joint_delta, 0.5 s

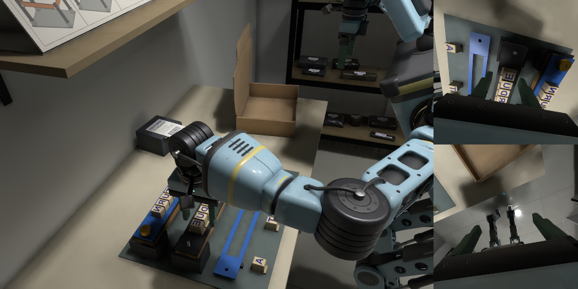R joints 151 34 -81 120 -55 99 -89, 349 -111 276, 0 0 -100, 0 -100 0, 110. L joints 130 75 -94 86 92 -94 -69, 499 535 104, 1 0 -100, 99 17 1, 55. Torso joints 340. Base. Camera 173 972 694, 43 -69 -58, -87 -49 -4

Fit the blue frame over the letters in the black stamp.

R500500500499500500500500 L481581516743502507658510 B500500500
